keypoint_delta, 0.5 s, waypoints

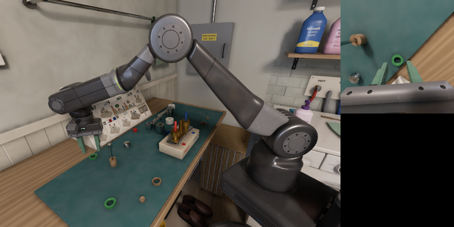R -316 387 504, 0 100 0, -97 0 -24, 43. Base. Camera 441, 0 42 91, 100 0 0

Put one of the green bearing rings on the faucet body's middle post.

R501530499499500500499500500
